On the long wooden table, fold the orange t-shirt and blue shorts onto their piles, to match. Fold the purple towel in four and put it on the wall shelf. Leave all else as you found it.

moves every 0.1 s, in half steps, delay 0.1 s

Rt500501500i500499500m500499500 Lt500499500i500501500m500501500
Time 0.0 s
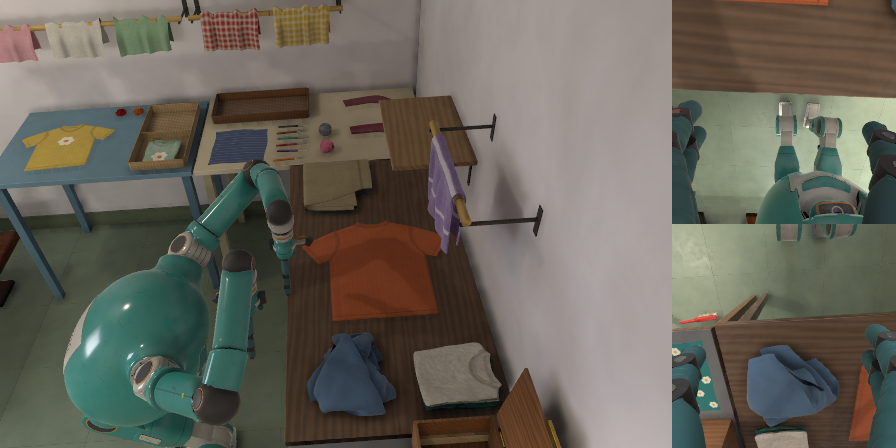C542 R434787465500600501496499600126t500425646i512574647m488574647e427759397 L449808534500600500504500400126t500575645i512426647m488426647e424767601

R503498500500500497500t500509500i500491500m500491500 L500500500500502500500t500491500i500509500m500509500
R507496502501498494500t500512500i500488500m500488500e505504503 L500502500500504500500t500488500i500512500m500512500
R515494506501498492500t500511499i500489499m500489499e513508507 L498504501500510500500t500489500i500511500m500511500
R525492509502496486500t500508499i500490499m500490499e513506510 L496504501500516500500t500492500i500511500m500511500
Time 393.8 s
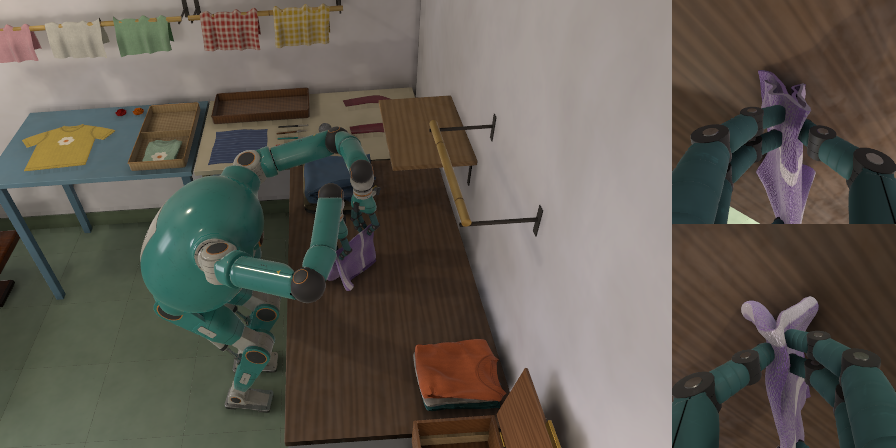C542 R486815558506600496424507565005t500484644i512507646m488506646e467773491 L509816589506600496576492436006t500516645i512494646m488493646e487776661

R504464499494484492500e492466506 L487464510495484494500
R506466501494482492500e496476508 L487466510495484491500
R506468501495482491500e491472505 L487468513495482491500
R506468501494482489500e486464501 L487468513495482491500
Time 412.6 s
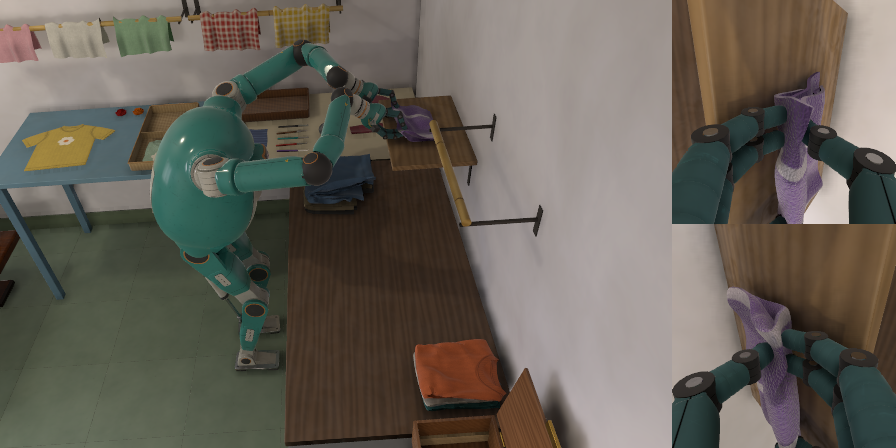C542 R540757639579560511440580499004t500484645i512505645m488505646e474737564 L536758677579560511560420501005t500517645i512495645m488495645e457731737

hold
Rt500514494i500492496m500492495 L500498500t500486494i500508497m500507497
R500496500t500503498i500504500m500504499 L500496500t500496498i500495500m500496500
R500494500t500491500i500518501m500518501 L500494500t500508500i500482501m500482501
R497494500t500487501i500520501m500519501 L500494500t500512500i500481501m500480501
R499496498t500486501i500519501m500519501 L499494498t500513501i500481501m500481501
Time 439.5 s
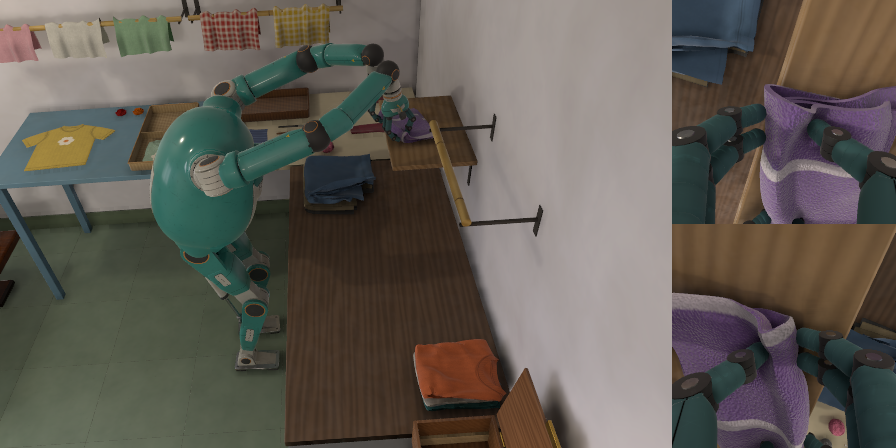C542 R541760640520598507408521468020t500479646i512516647m488516648e473730596 L530761674519598506593480531031t500527645i512479647m488479647e464727714

R508502501t500501500m500492499 L510504503t500496501i500505500m500505500
R508502501i500494500m500492499 L508504504i500506500m500505500
R507504502i500493499m500492499 L508504504t500496501i500506500m500505500
R507504502i500492499m500496499 L510504503t500495500i500506500m500506500
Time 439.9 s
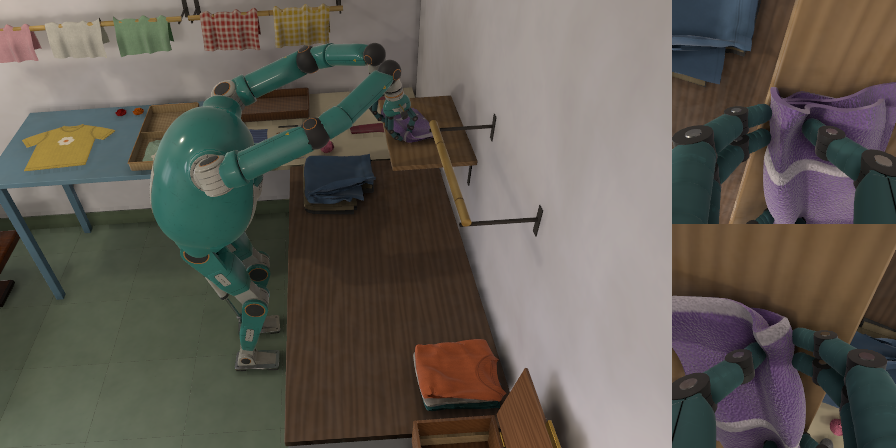C542 R542760640520598507408521468019t500477647i512513648m488513648e473730598 L531761674519598506593480531023t500523646i512483647m488483647e464726713

Rt500503499i500492499 L510504503t500494500i500507500m500506500
Ri500492499 L509504505t500494499i500507499m500507499
R503506500i500491498 L509506505t500494499i500508499m500507499
Rt500507498i500493497m500493497 L508506504t500494499i500507499m500507499
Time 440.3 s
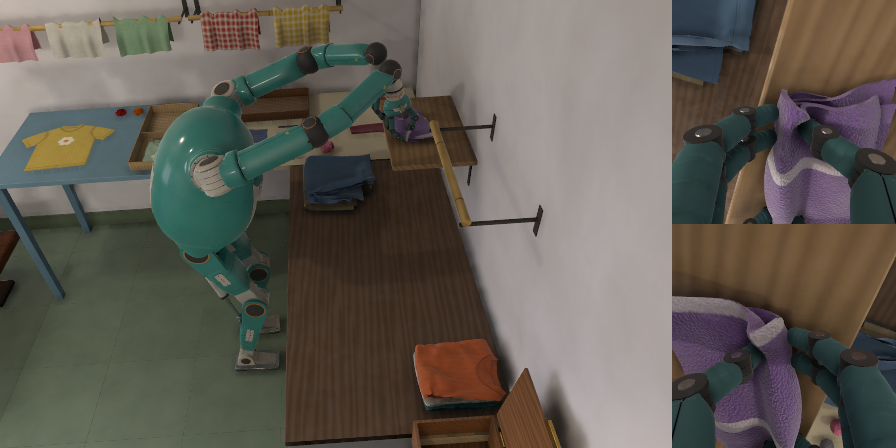C542 R543760640520598507408521468018t500476647i512509649m488513648e473730599 L533761675519598506593480531013t500519646i512489647m488488647e464726711

Rt500514495i500489494m500488495 L508504504t500499500i500507500
Rt500521492i500485492m500484493 L508504504i500507499m500506500
R504506499i500485493m500485494 Li500508499m500506500
L505506503i500507499m500506500
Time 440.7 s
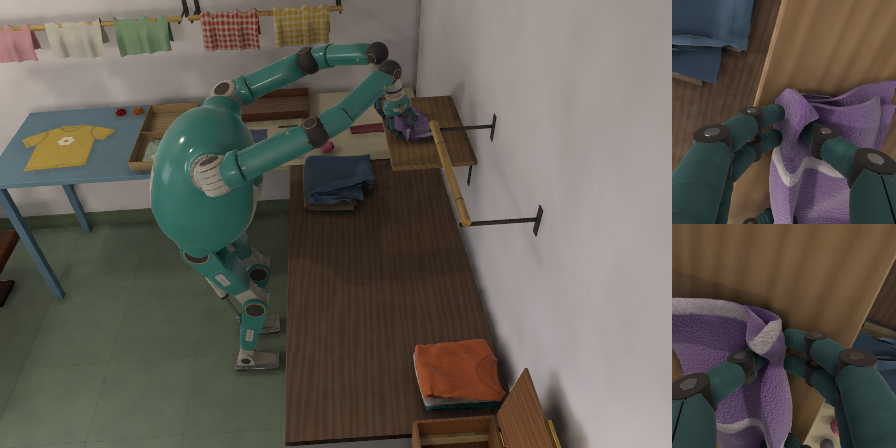C542 R543760640520598507408521468008t500481645i512506646m488505645e473730599 L534760675519598506593480531010t500520646i512494648m488493648e464726710

Lm500507499
Rm500491496 Lt500491497i500507496m500506497
Lt500483494i500512494m500511494
Lt500478491i500516492m500514492
Li500515492
Lm500513494
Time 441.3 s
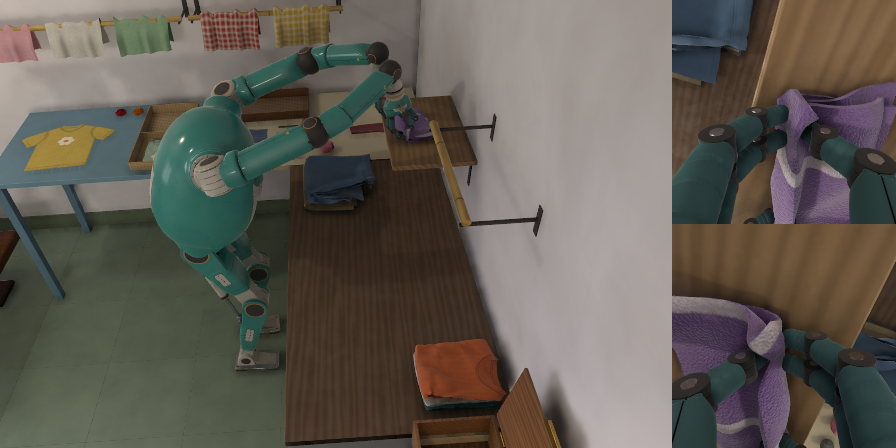C542 R543760640520598507408522468007t500481645i512506646m488505645e473730599 L534760675519598506593480531004t500518646i512497647m488497646e464726710

hold
R502502499 L501502502
R502500499500500500500 L501498502502500499500
R502494499502500496500 L501492502502500496500
R502486499502502493500 L501486502502500493500
R502478499503502490500t500516494 L501478502503500490500
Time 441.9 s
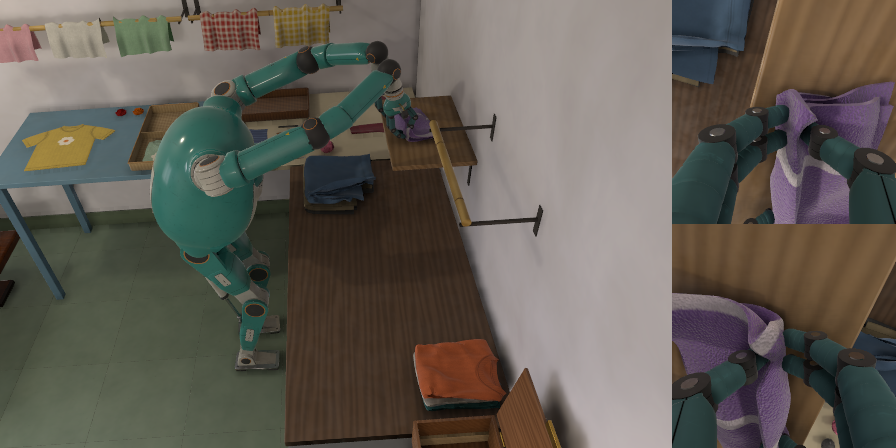C542 R543758640523597507408524469007t500481645i512506647m488505645e473729596 L534759675522597507592477531004t500518646i512497647m488497646e464725711

R502472499503502488500 L501472502503500488500
R502470499503502485500 L504470502503502485500
R502472499505502484500 L506472501503502485500
R502476499505502484500 L506476501503502485500i500514493
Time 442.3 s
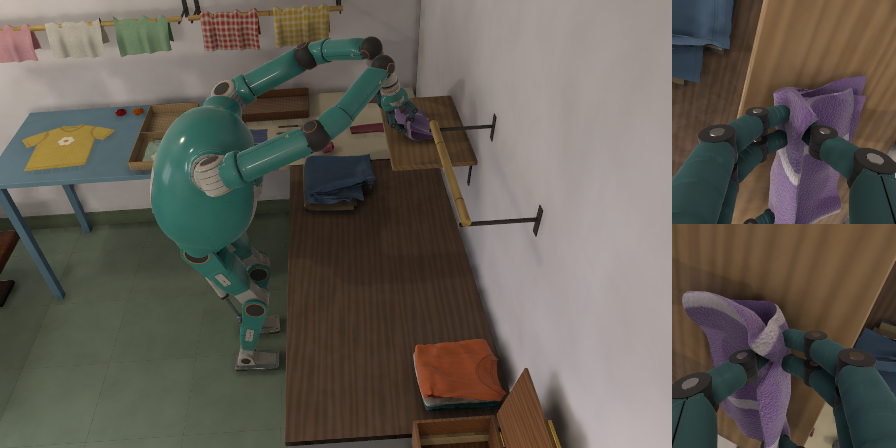C542 R543752640532594509411533470007t500482645i512506647m488505645e473728592 L535753675531595509590468529004t500518646i512497647m488497646e462723713

R504478499505502484500m500490496 L507476499504504482500
R506480501505504484500 L508480501504504482500
R506484501503504485500 L512482503502504483500
R507486502503504485500 L515486503503506485500
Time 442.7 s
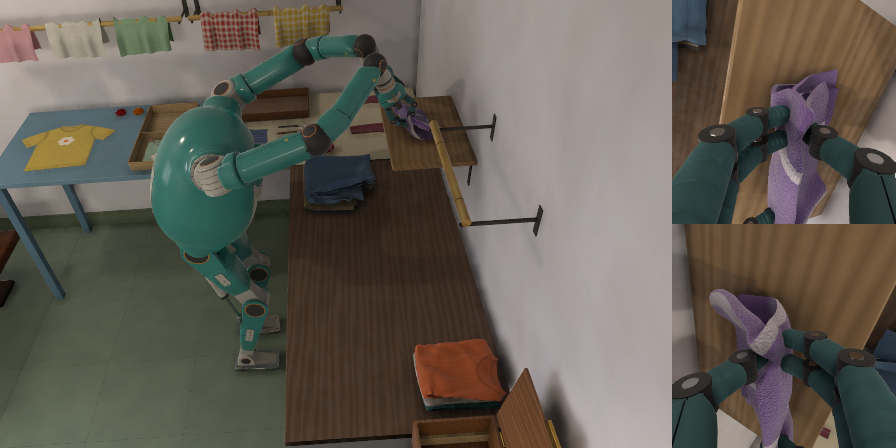C542 R545747640545588511415547474006t500481645i512505646m488504645e473727584 L537747676544589510585455526004t500518646i512498646m488498646e460720717

R508486501505506484500t500517493i500487494 L517488502505506484500
R510486500505508484500 L518488504502506483500
R511488501502506483500 L520486502502506483500
R511488501502506483500 L520488502502506483500
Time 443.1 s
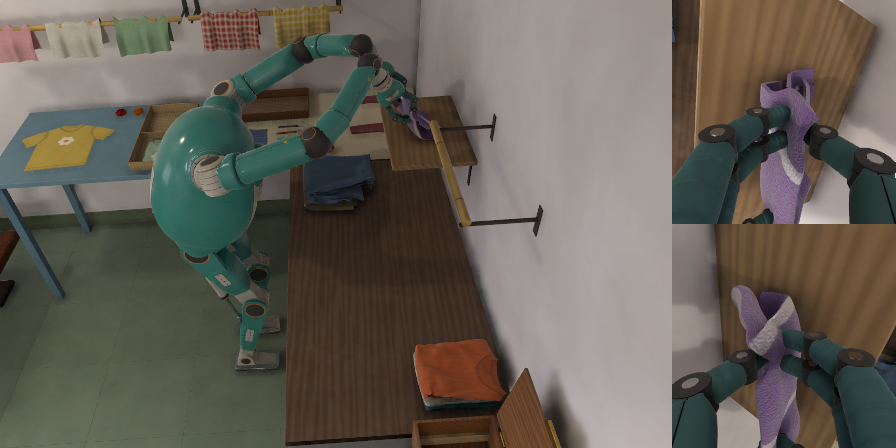C542 R547744641556582510421557479006t500481645i512505646m488503645e473727581 L541744676555583510580444521004t500519646i512498646m488498646e460720720

R511488501502506483500 L520486502502508483500
R514486502502506483500 L521484504502508483500
R514482502502506483500 L522482503502506483500
R514480502504506482500 L521482501502506483500
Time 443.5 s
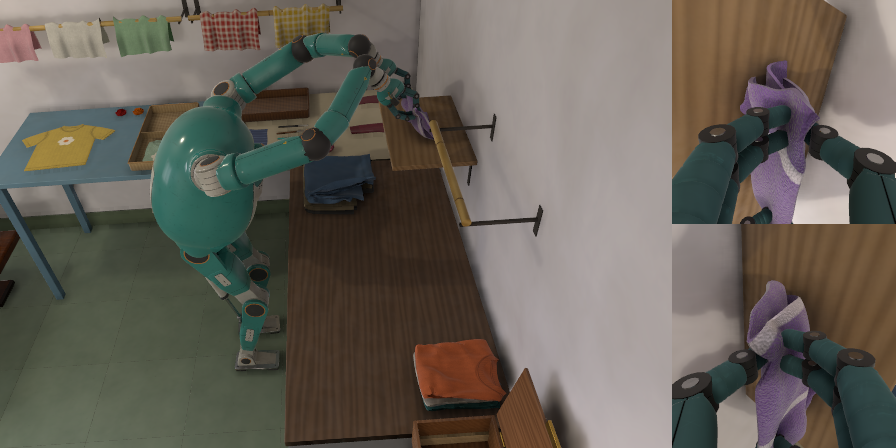C542 R550740641567574509427567484006t500481645i512505646m488503645e473727580 L546741677565575508574434516003t500519646i512498646m488498646e459720722

R514480502504506482500 L521480501502506483500
R515480503502506483500 L524480502501506482500
R517478502502506483500 L525478503501506482500
R520478502502506483500 L526478505500506484500
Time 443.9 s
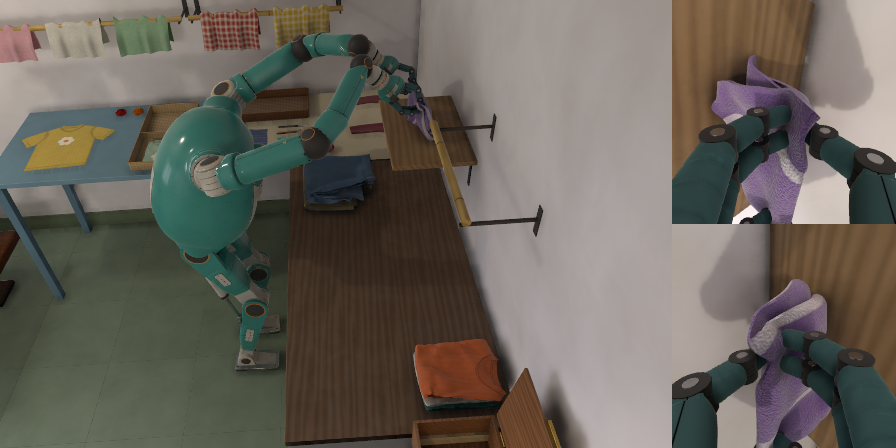C542 R554735641576565506436576488006t500481645i512505646m488503645e473726580 L552736677575566506565425512003t500519646i512499646m488499646e459720724

R520476502499506483500 L528476503500506484500
R520478502500506484500 L528478501500506484500
R518480504502504486500e498492507 L524480502500504484500
R514484502500504487500e497488505 L520484502500504487500
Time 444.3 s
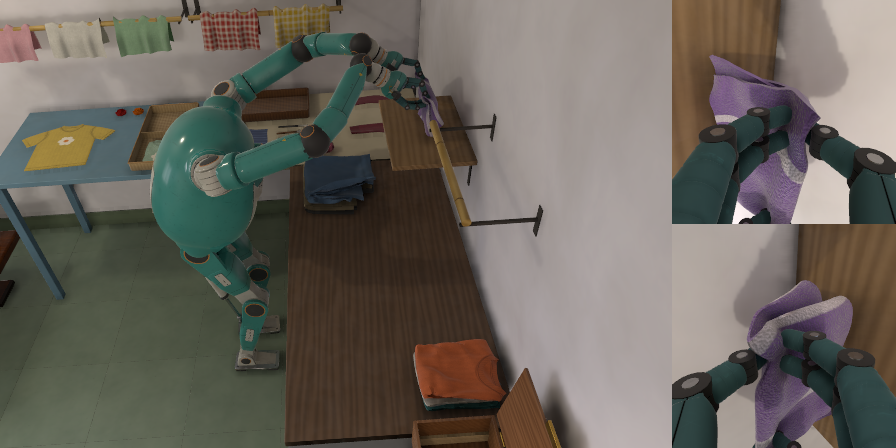C542 R558731642583556503444583491006t500481645i512505646m488503645e473725582 L558731677582557503557418509003t500519646i512499646m488499645e459721724

R513486500500504490500e497492505 L516488500500504490500
R508490501501502494500e499498506 L510490500499502493500
R506496501500500497500e501504502 L507496499
hold
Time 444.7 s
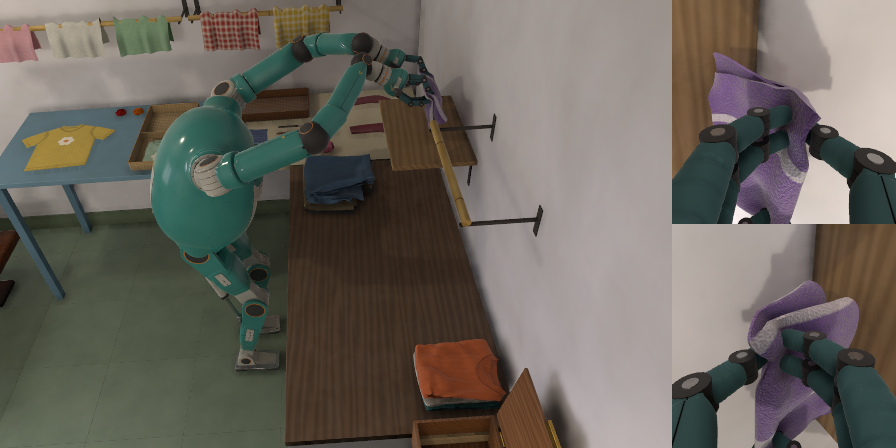C542 R560728642585552502448585492006t500481645i512505646m488503645e472724583 L560729678585553502553415508003t500519646i512499646m488499645e459722724

hold
hold
hold
hold
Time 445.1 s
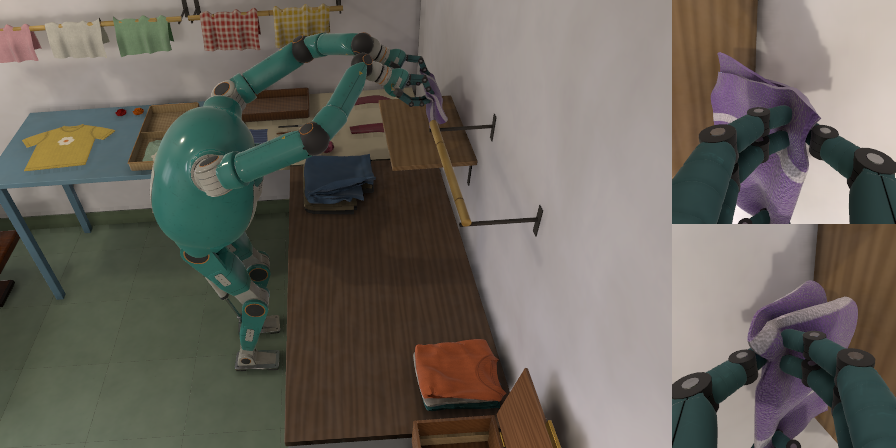C542 R560728642586552502449585492006t500481645i512505646m488503645e472724583 L560728677585553502553415508003t500519646i512499646m488499645e459721724

hold
hold
hold
hold
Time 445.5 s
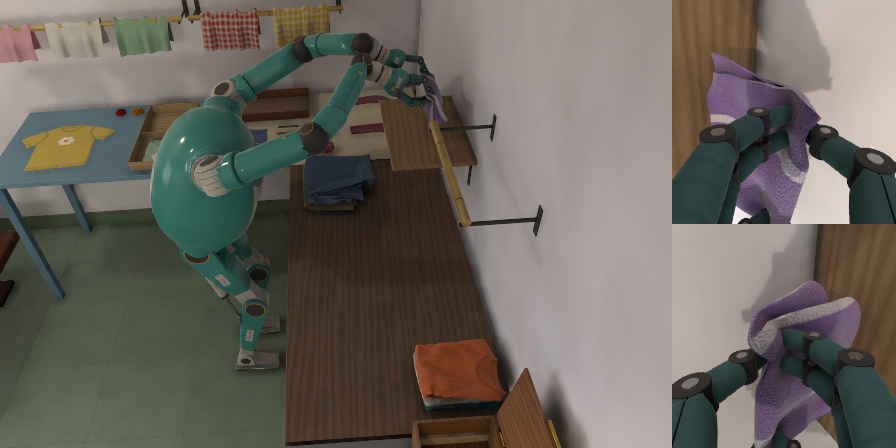C542 R560728642585552502448585492006t500481645i512505646m488503645e472724583 L560729677585553502553415508003t500519646i512499646m488499645e459722724

hold
hold
hold
hold
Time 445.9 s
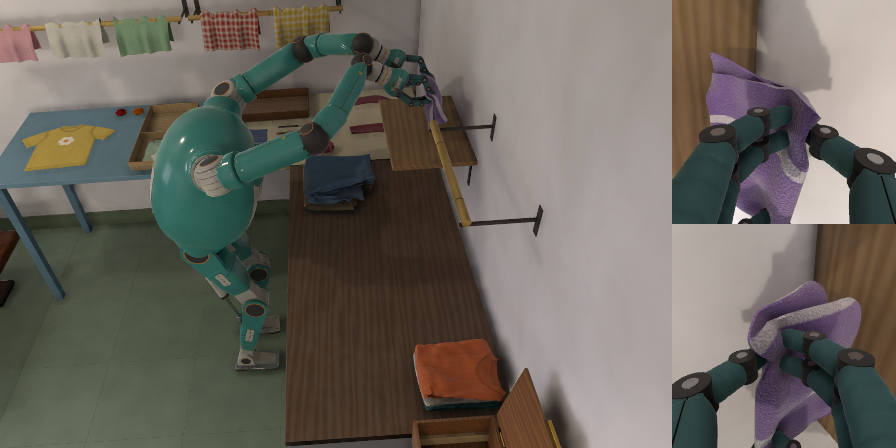C542 R560728642585552502448585492006t500481645i512505646m488503645e472724583 L560729677585553502553415508003t500519646i512499646m488499645e459722724

hold
hold
hold
hold
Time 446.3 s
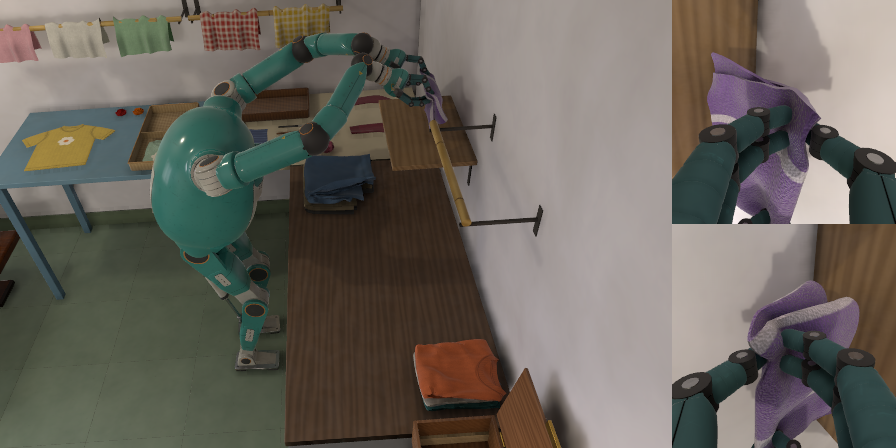C542 R560728642585552502448585492006t500481645i512505646m488503645e472724583 L560729677585553502553415508003t500519646i512499646m488499645e459722724

hold
hold
hold
R503500500 L501500502
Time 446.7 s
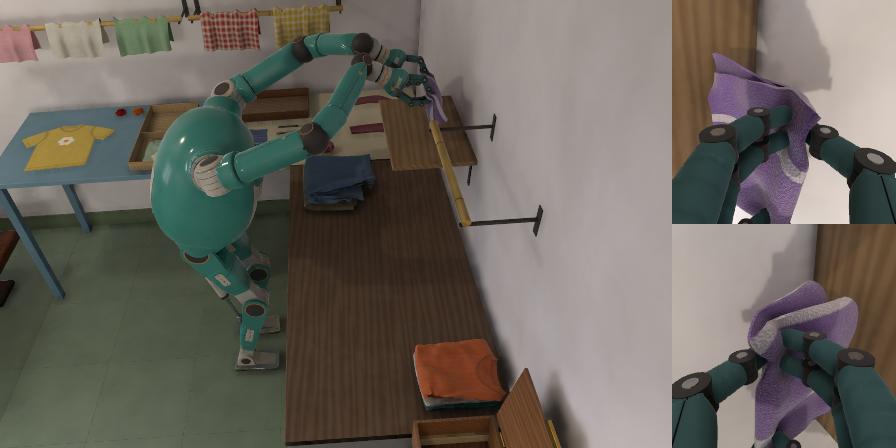C542 R560728642585552502448585492006t500481645i512505646m488503645e472724583 L560729677585553502553415508003t500519646i512499646m488499645e459722724

L504500502
R508500501 L508500501
R513500500 L513500500
R516502500 L516502500
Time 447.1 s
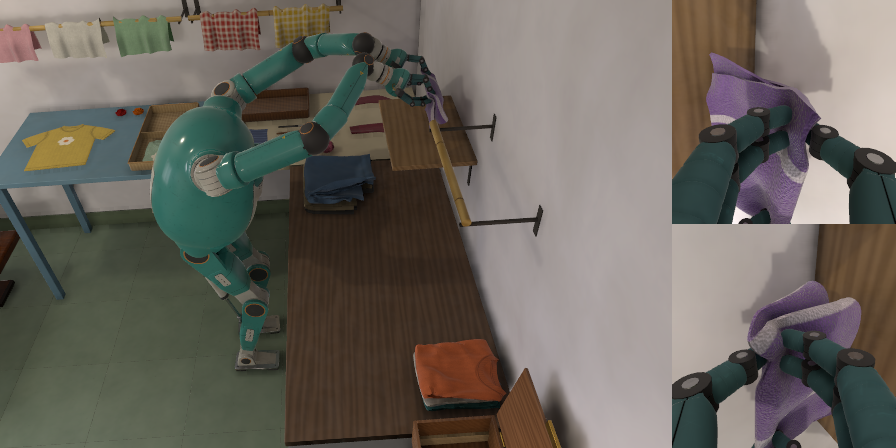C542 R562728642585552502448585492006t500481645i512505646m488503645e472725584 L562729678585553502553415508003t500519646i512499646m488499645e460722723

R517502502 L518502501
R518504501 L518504501
R518504501 L518504501
R518506501 L517504502
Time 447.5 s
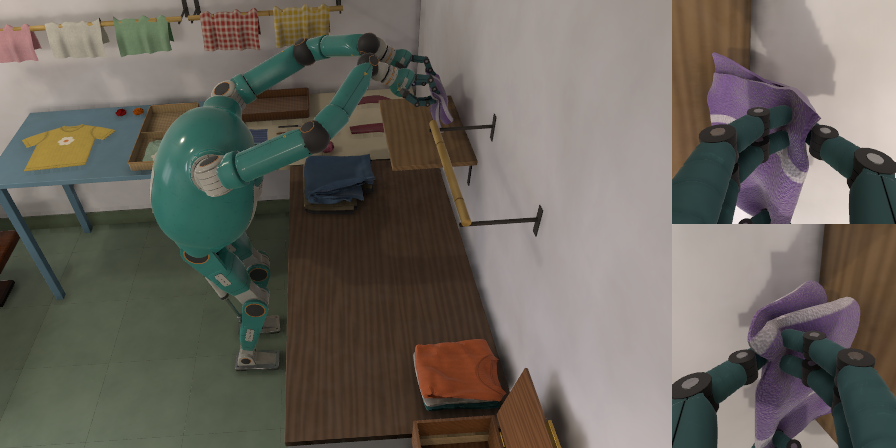C542 R566729642585552502448585492006t500481645i512505646m488503645e473725587 L566729678585553502553416508003t500519646i512499646m488499645e461723720

R517506502 L517506502
R514508502 L516508500
R511510501 L513510500
R511514501 L511514501
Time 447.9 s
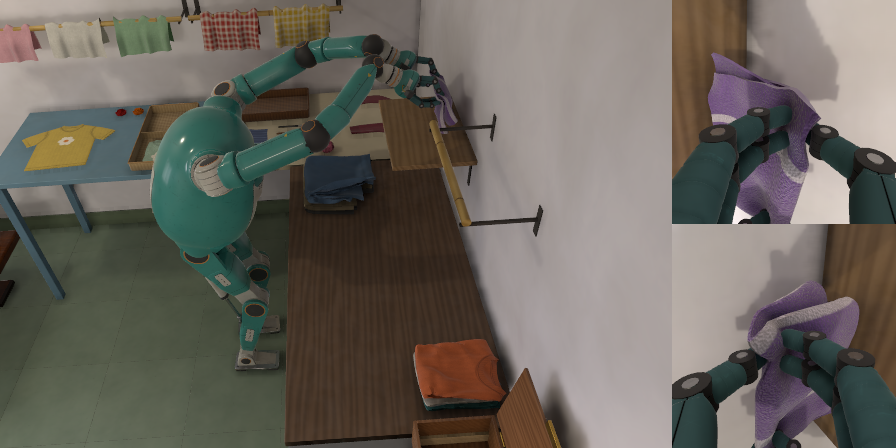C542 R569731642585552502448585492006t500481645i512505646m488503645e473727589 L569731678585553502553416508003t500519646i512499646m488499645e462724717

R511518501500500500500 L511520501501500502500
R508520501500500503500 L508520501
R504520499 L503518500
R496516498 L496516501
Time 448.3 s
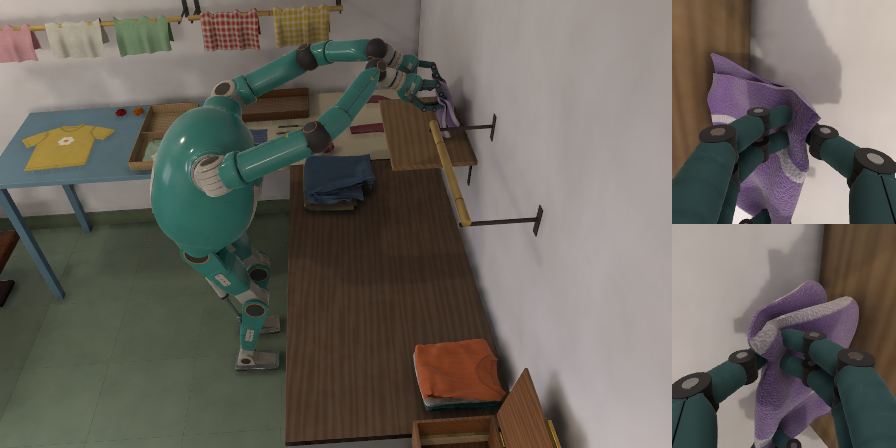C542 R571734642585553502447585492006t500481645i512505646m488503645e473728590 L571735678584554502554416508003t500519646i512499646m488499645e463726716

R489514499 L487514500
R482510499 L482510499
R480512498 L480510498
R480512498 L482510499498500501500
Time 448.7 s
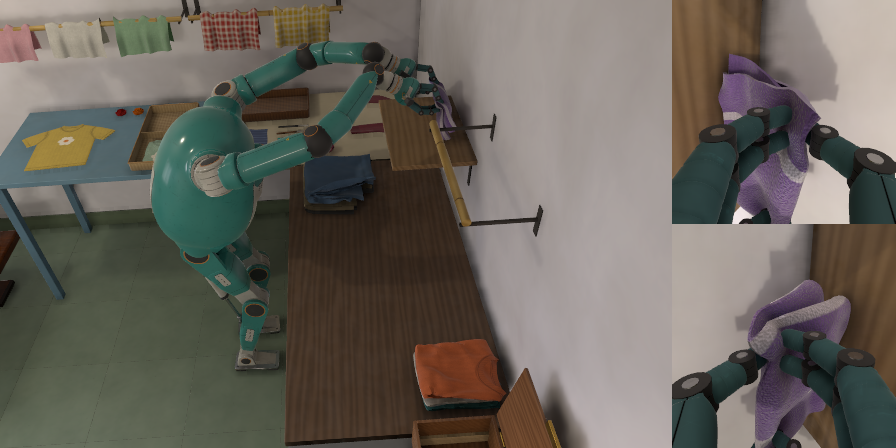C542 R568737642585553502447585492006t500481645i512505646m488503645e474729587 L568738678584554502553416508003t500519646i512499646m488499645e462727720

R483512498 L482512499
R482510499 L483510501
R483508498 L483510501
R483508498 L483508498
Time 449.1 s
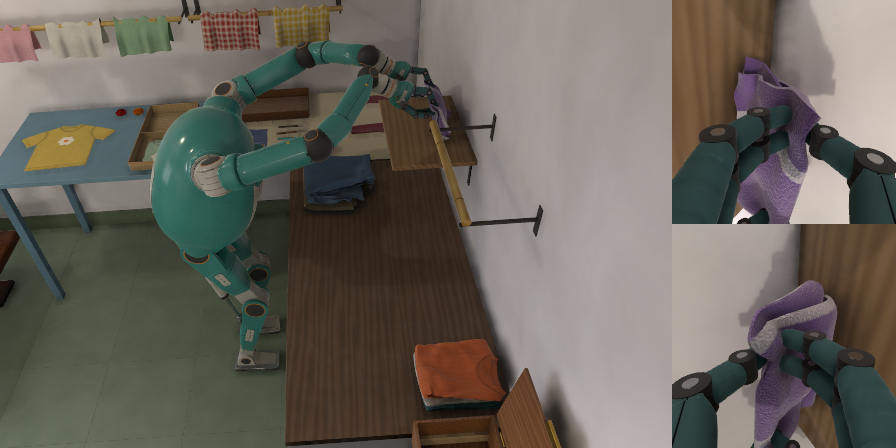C542 R564740642585553502447585492006t500481645i512505646m488503645e475730582 L564740678584554502554416508003t500519646i512499646m488499645e461727725

R484508500 L486508498
R489506499 L489506499
R492504499 L490504500
R493502498 L493502501
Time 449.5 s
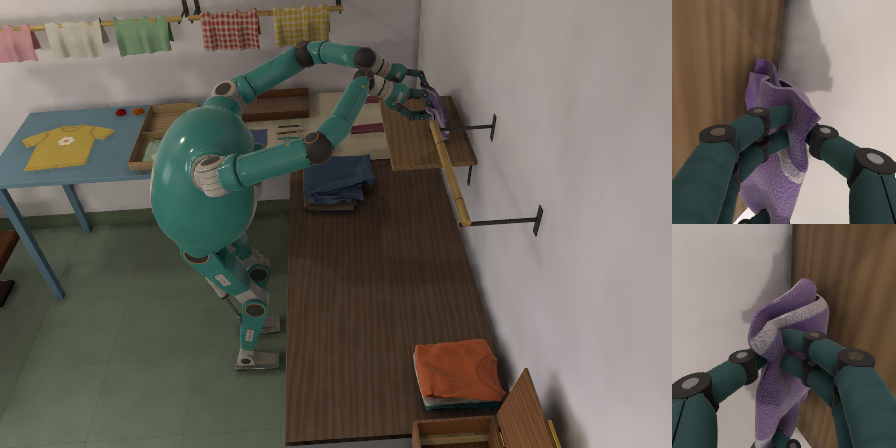C542 R561741642585553502447585492006t500481645i512505646m488503645e475731580 L561742678584554502554416508003t500519646i512499646m488499645e461727727

R494502499 L494500499
hold
L500500500
hold
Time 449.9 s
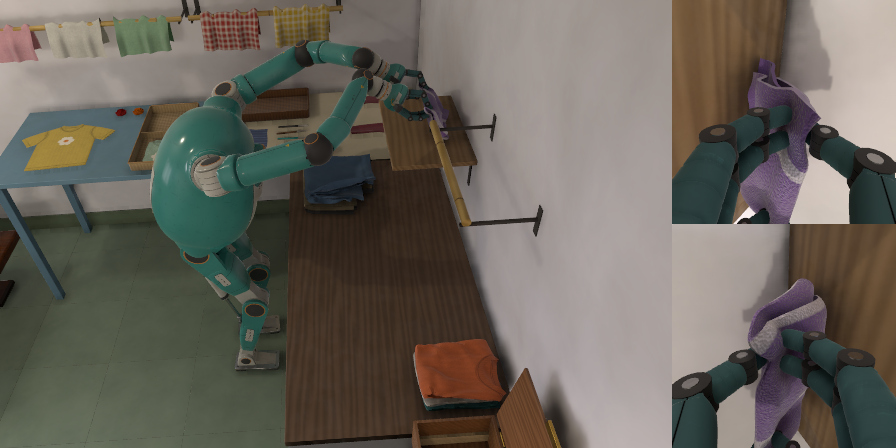C542 R560741642585553502447585492006t500481645i512505646m488503645e475731579 L560742678584554502554416508003t500519646i512499646m488499645e460727727

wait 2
R500494500 L500494500
R498486501 L500488500
R497476500501500502500 L496476498
R494466499 L492466499501500502500
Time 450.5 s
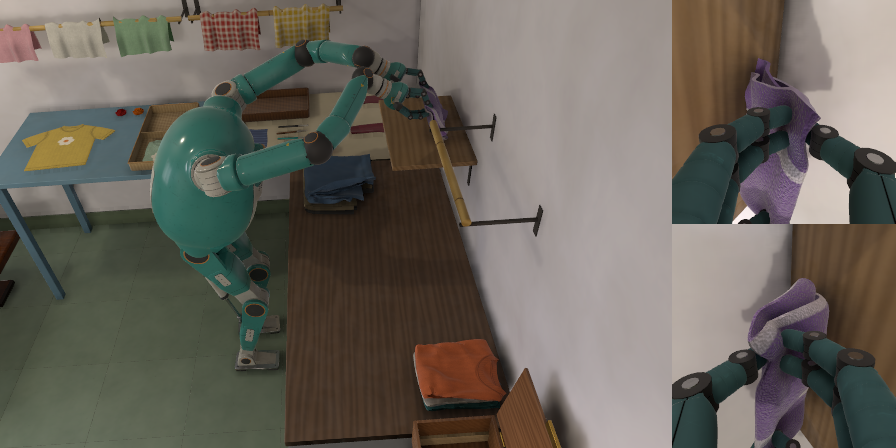C542 R560740642585553502447584492006t500481645i512505646m488503645e474730580 L560740678584554502554416508003t500519646i512499646m488499645e460727727

R487456500500500503500 L487456500501500504500
R482454499498500504500 L482454499501500504500
R476460498499502506500 L476458498499500506500
R469468496501502507500 L469468499501500507500
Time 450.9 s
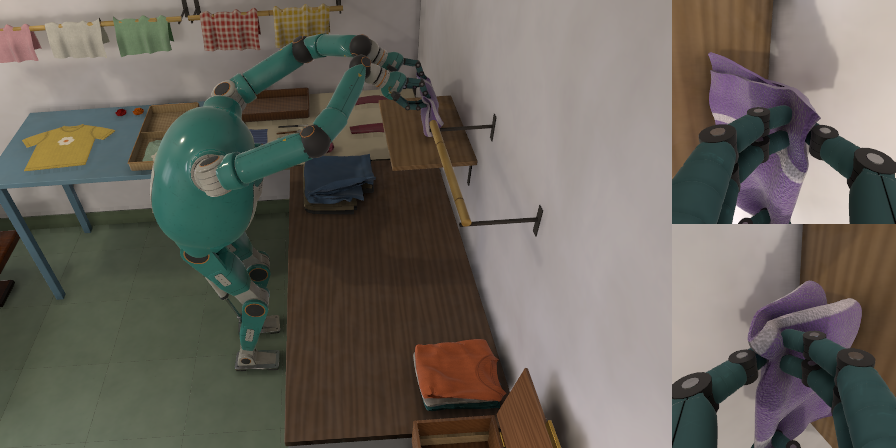C542 R557731641583556502445583491006t500481645i512505646m488503645e473726581 L557731677582557502556418508003t500519646i512499646m488499645e459722725

R459474496500500510500e488472491 L458474498500500510500e482472504
R449476494500500513500 L449476497500500513500
R439478494500500513500 L441478496500500513500
R435484495500500516500i500487494 L435484495501500514500
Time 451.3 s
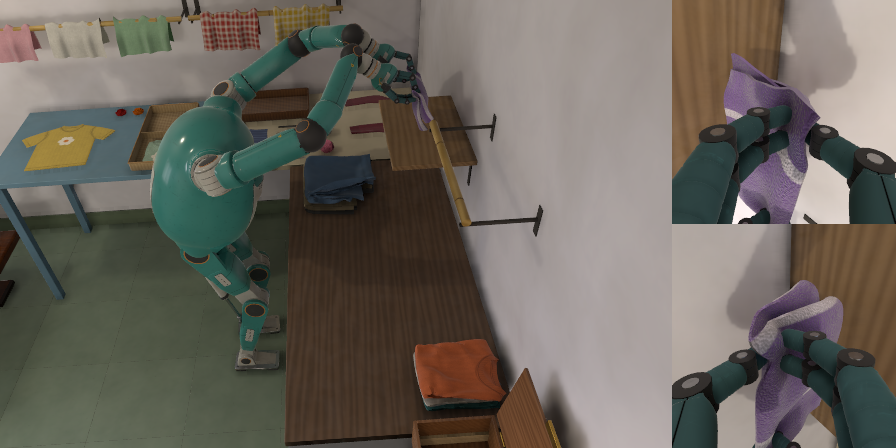C542 R545725641578563502437578492006t500481645i512505646m488503645e470719579 L545725676577564502564423508003t500519646i512499646m488499646e455716727

R435490495500502516500 L435490498501500514500
R438492495501502514500 L436492496501500514500
R442496494500500513500 L439496497500500516500
R442498494498500514500 L442498494500500516500
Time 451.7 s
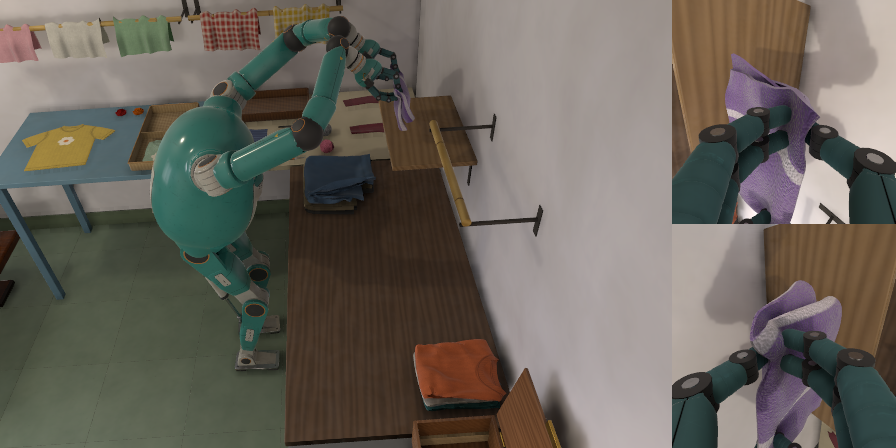C542 R531723640571571502430571492006t500482645i512506647m488504645e468716577 L531723676570572502571430508003t500519646i512498646m488499646e452712729

R442500494498500514500 L444500496500500513500
R442498494501500514500e490484487 L442500497500500513500
R442498494501502514500e485474487 L440500498501500514500
R442500494498502514500e476464486 L441500496501500514500e492492503
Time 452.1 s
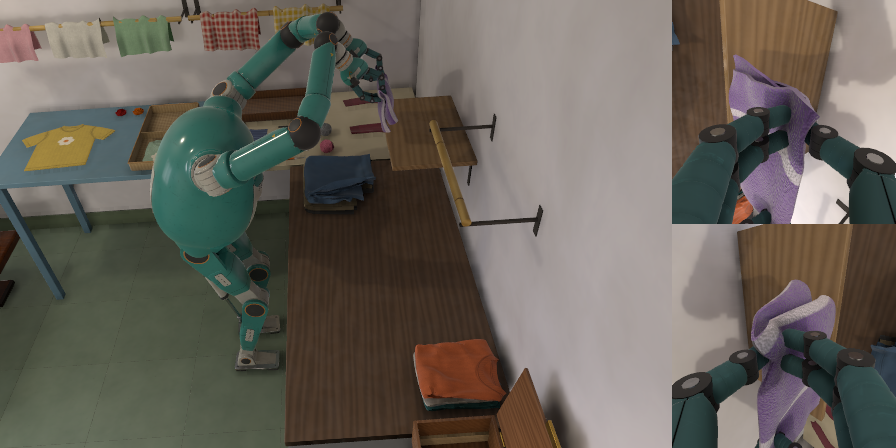C542 R518723639563577502423563492006t500482645i512506647m488504645e466713574 L518724675562578502578438508003t500519646i512498646m488498646e449710732

R442500494498500514500e471458482 L441498496500500513500e488490507
R442504494500500516500e472464484 L442504497501500514500e486488508
R444500496500500513500e477472487 L445500497500500513500
R448504495500500513500e481478489 L448504498500500513500
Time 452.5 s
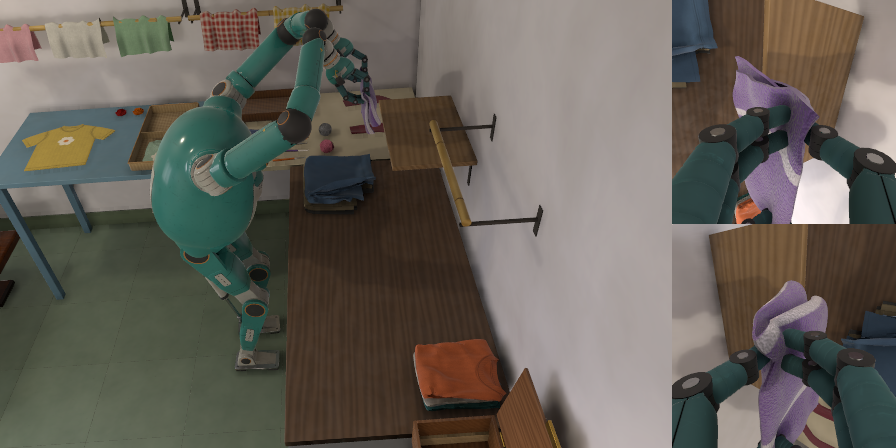C542 R505723638556583502417556492006t500482645i512506647m488504646e460705571 L505724674555584502583445508003t500518646i512498646m488498646e446708733

R458502495500500510500m500490495e483480491 L458502498499500511500
R466502496501500507500e485484491 L466502499500500510500
R478502497499500506500 L477502500
R488500497 L487500500e490490503
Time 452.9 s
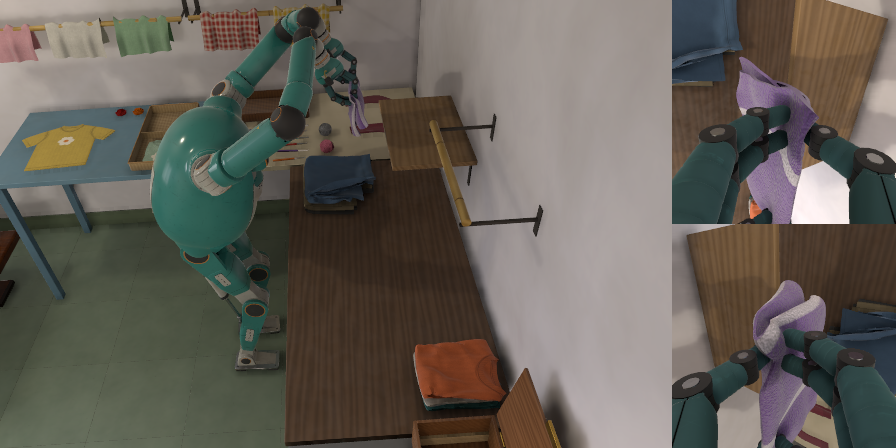C542 R498724638551586502414551491006t500482644i512506647m488504646e457702569 L497724673550587502587450508003t500518646i512498647m488498646e445707734

R494500499500502503500 L496500501500500503500
L498500501
hold
hold
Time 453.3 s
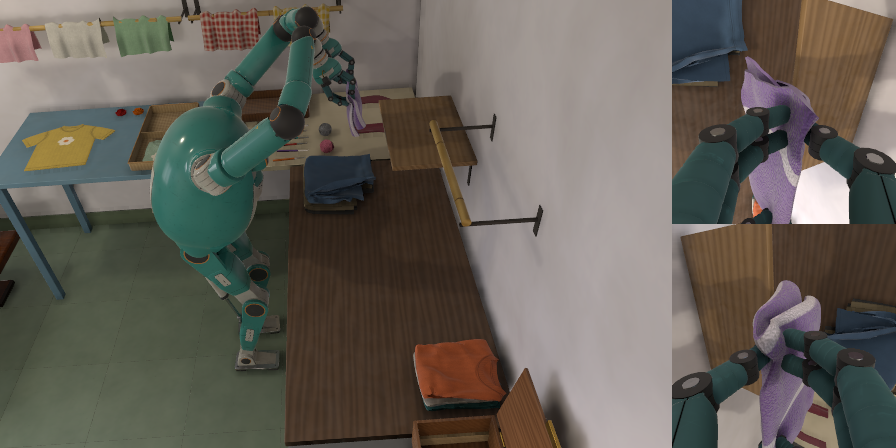C542 R497724638550587501414550492006t500482644i512506647m488504646e457702569 L496725673549587501587452508003t500518646i512498647m488498646e444706734

R502500499
hold
B499498500
B497495500
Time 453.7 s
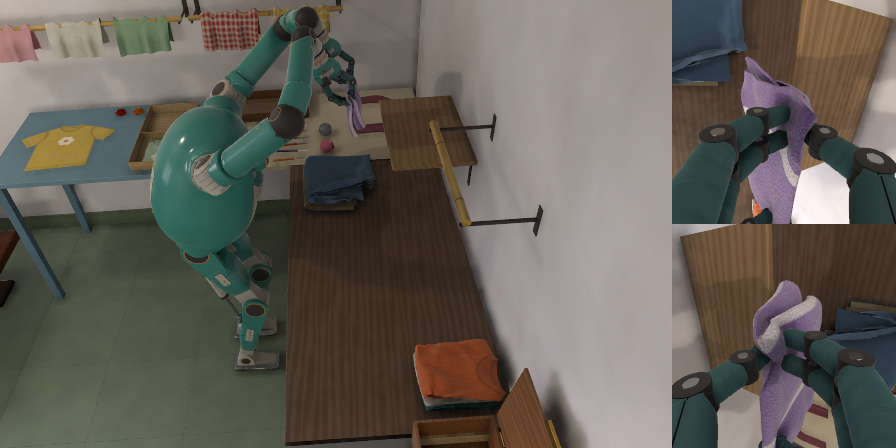C542 R497724637550587501414550492006t500482644i512506647m488504646e457702569 L496725673548587501587452508003t500518646i512498647m488498646e444706734

B494490500
B491486500
B488482500
B485478499
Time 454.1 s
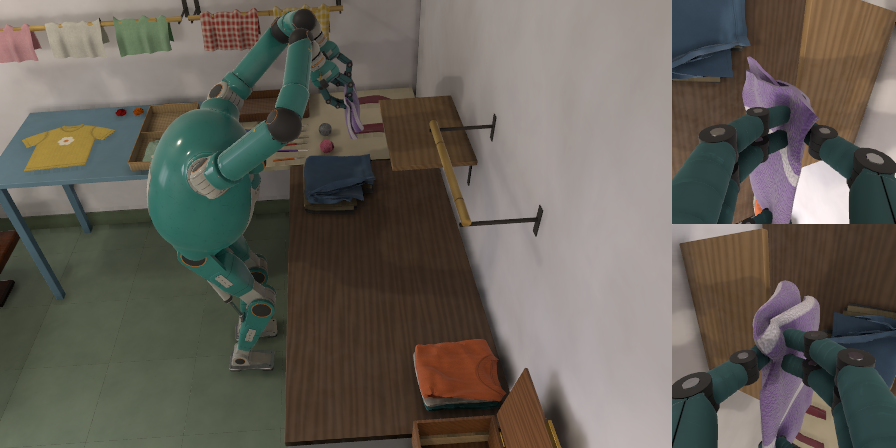C542 R493724632550587501414550492006t500482644i512506647m488504646e454702563 L493725667548587501587452508003t500518646i512498647m488498646e441706728

B482474499
B481471500
B479468500
B478466499
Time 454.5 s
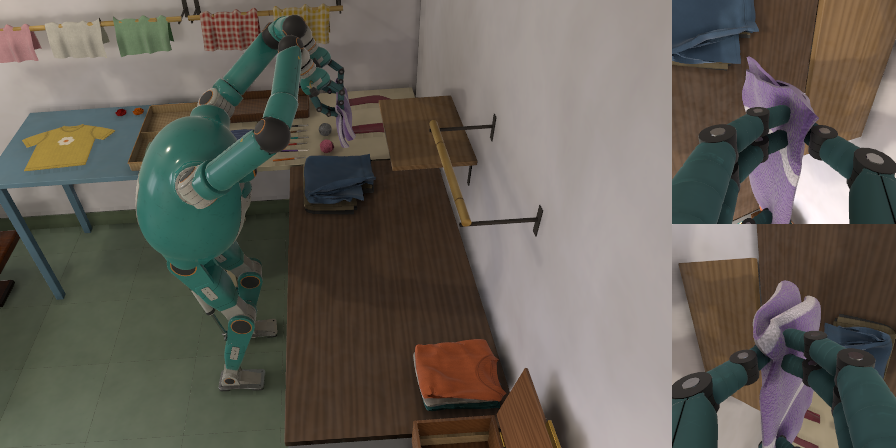C542 R486724618550587501414550492006t500482644i512506647m488504646e446702550 L486725654548587501587452508003t500518646i512498647m488498646e433706715

B476465499
B476463500
B475462500
B475463499
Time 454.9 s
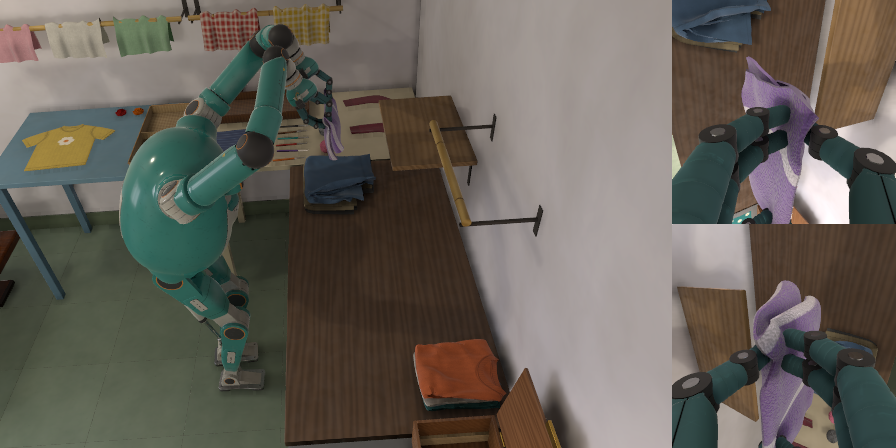C542 R478724604550587501414550492006t500482644i512506647m488504646e439702538 L478725639548587501587452508003t500518646i512498647m488498646e427706703

B475463499
B476464499
B477465500
B479467500
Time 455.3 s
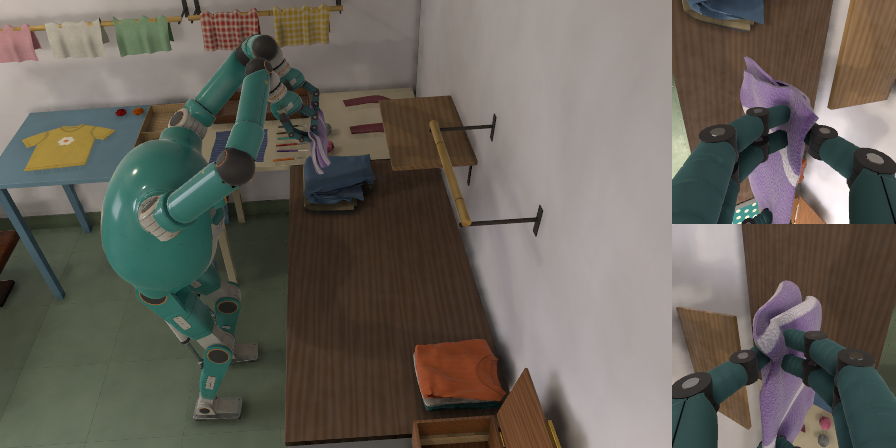C542 R467724585550587501414550492006t500482644i512506647m488504646e427702517 L467725620548587501587452507003t500518646i512498647m488498646e415706682

B480469500
B481472499
B484476499
B487480500
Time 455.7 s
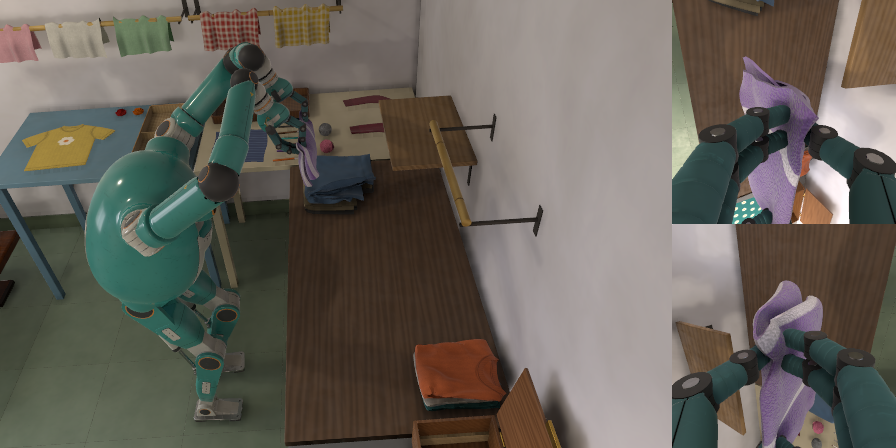C542 R459724571550587501414550493006t500482644i512506647m488504646e420702504 L460725607549587501587452507003t500518646i512498647m488498646e408706669

B489484500
B492488500
B495492500
hold
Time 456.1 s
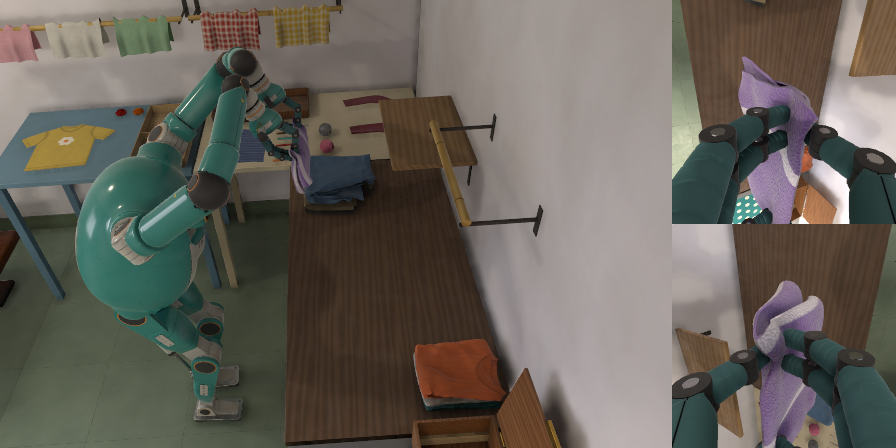C542 R456724566550587501414550493006t500482644i512506647m488504646e417702498 L456725601549587501587452507003t500518646i512498647m488498646e404706663

hold
hold
hold
hold
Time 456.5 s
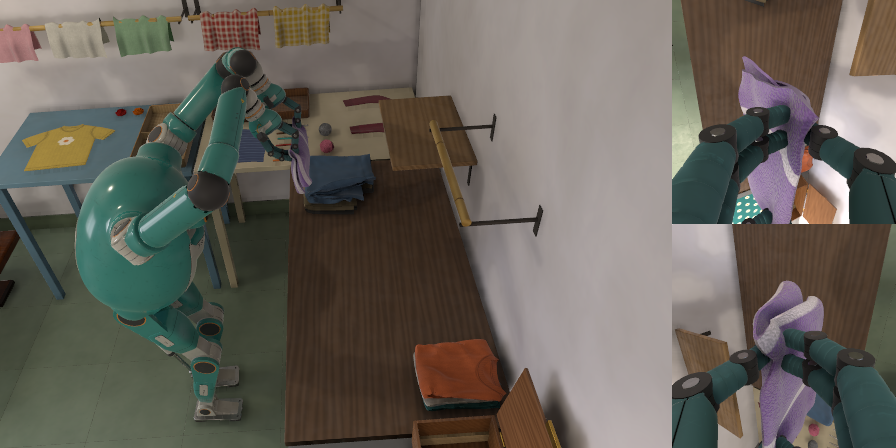C542 R456724566550587501414550492006t500482644i512506647m488504646e417702498 L457725602548587501587452507003t500518646i512498647m488498646e404706663

hold
hold
hold
R500500500 L500500500
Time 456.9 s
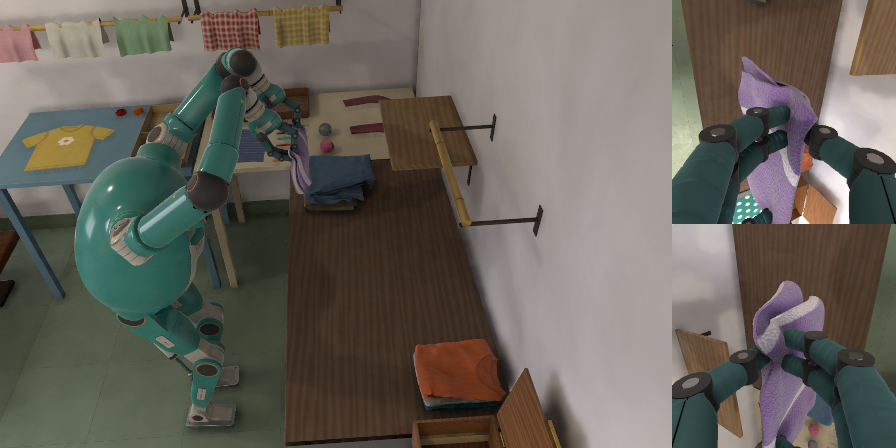C542 R456724566550587501414550493006t500482644i512506647m488504646e417702498 L456725602548587501587452507003t500518646i512498647m488498646e404706663

hold
R503506500e510512503 L503506500
R507520499500500503500e528538506 L507522502500500503500e520528500
R508538501e543562510 L510538503e534552501
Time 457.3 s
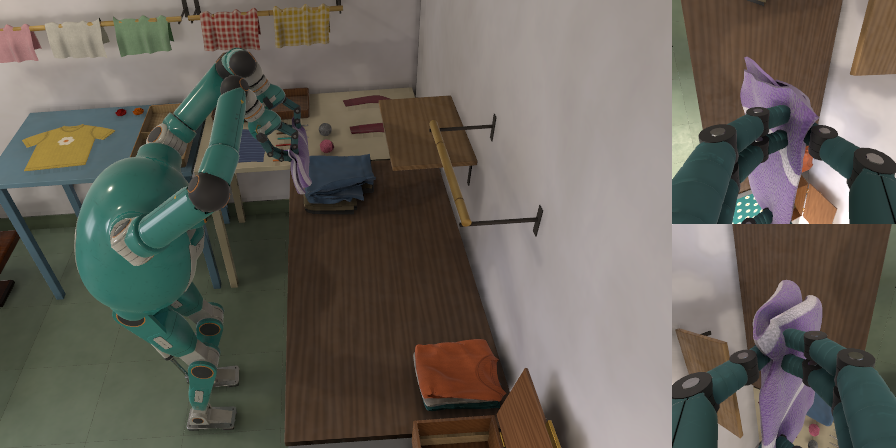C542 R456726566549587501413549492006t500482644i512506647m488504646e419705498 L457727601548588501588452507003t500518646i512498647m488498646e406708663

R508546501e547576511 L508548501e538562500
R503548500500500500500e544576511 L503548500500500500500e534562501
R497544500e533566510 L497542500e526556500
R497536500e522552508 L497536500e522552498
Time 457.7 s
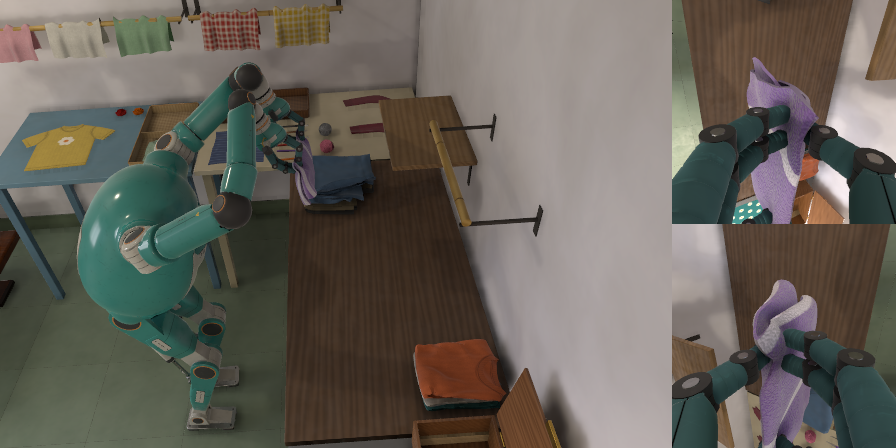C542 R458737566548587501413548492006t500482644i512506647m488504646e428721500 L458738601547588501588453507003t500518646i512498647m488498646e413722664

R497538500e515546503 L497538502e522554498
R497536500e508538501 L498536501e520550497
R499534498e506534501 L497534500e516546495
R499534498e504534499 L497534500e515546496
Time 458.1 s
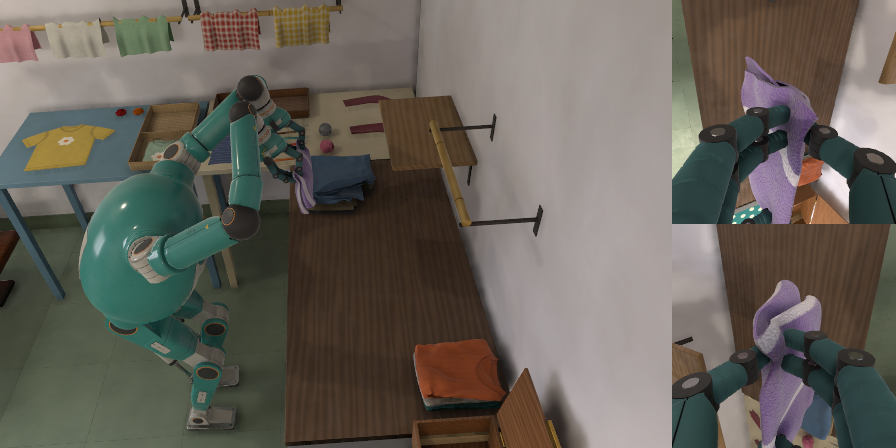C542 R458745566549587501413548492006t500482644i512506647m488504646e431730501 L458746602547588501588453507003t500518646i512498647m488498646e418733663

R497536500e504536499 L497536500e515548496
R497538500e504536499 L498536501e513546497
R497536500e503536498 L498536501e507540499
R499538498e503536498 L497538500e506540501
